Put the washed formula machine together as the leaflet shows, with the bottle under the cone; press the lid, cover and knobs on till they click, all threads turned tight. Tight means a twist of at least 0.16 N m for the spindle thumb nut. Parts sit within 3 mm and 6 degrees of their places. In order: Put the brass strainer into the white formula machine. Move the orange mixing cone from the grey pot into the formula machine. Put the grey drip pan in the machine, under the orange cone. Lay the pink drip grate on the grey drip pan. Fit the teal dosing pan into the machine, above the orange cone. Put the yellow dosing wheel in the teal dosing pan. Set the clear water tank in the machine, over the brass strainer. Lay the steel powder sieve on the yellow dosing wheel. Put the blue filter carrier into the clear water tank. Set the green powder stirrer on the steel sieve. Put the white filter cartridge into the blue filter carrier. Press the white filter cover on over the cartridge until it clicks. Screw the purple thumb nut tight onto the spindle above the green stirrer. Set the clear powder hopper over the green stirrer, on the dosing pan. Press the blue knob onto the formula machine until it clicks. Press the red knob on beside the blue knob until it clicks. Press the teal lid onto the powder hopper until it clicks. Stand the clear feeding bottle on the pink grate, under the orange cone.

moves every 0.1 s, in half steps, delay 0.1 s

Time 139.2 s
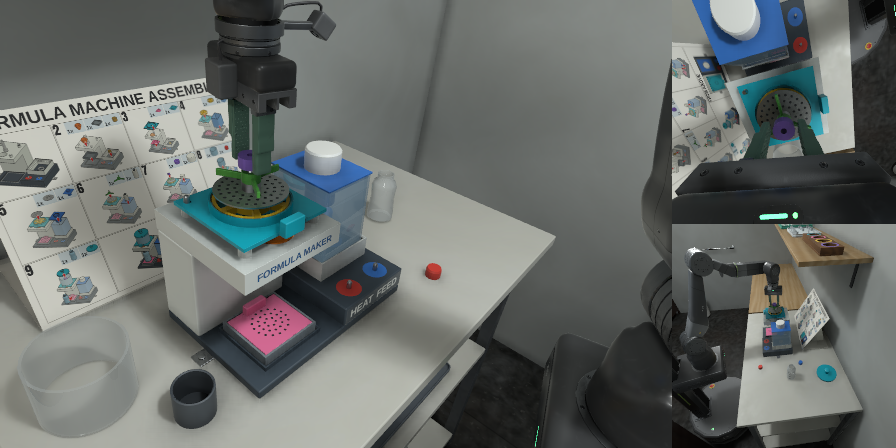C533 R481561375500600500570500429038e565479345

R502498500500398500500
R502498500500398500500
R502498500500396500500
R504498499500396500500
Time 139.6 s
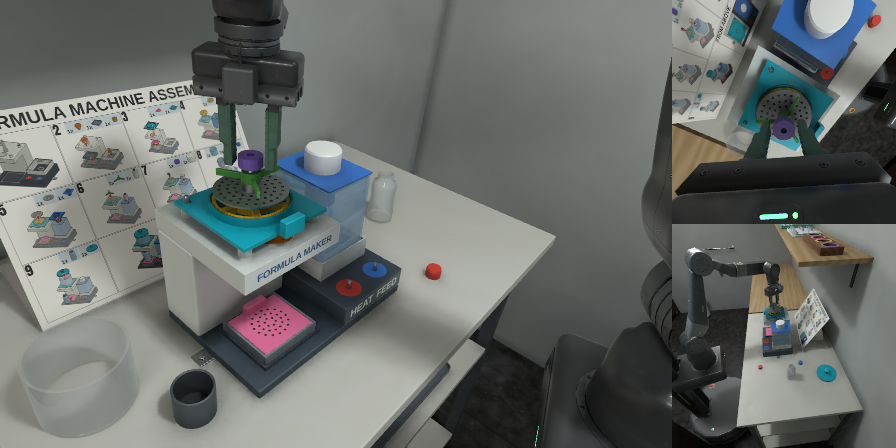C533 R481561375501600500600499498038e565479345

R504498499500398500500
R502498500500398500500
R502498500500398500500
R502500500500396500500
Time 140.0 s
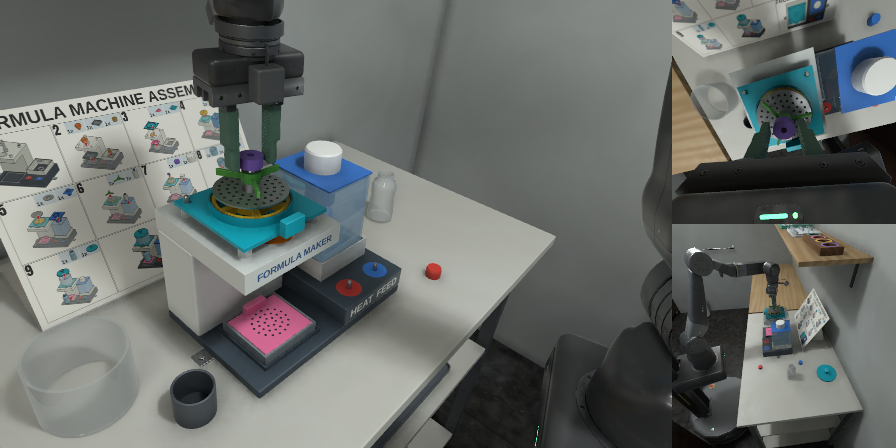C533 R481561375500600500573500569038e565479345

R502498500500396500500
R502498502500398500500
R504498501500398500500
R504498499500398500500
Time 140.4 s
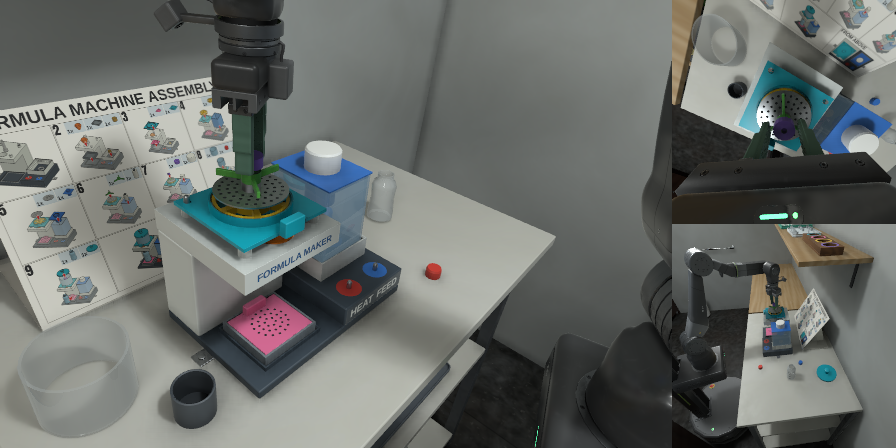C533 R481561375500600500503500600038e565479345

R502498500500398500500
R502498500500396500500
R502500500500396500500
R504498499500398500500
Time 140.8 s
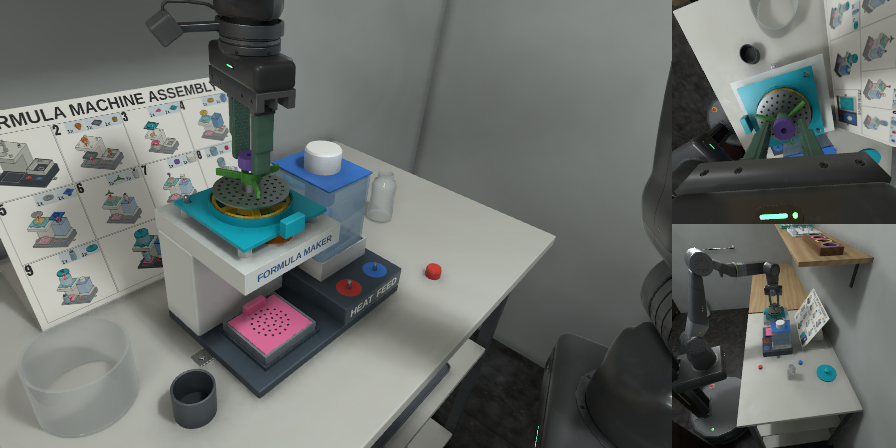C533 R481561375500600500432500573038e565479345

R504498499500398500500
R502498500500398500500
R502500500500396500500
R502498500500396500500
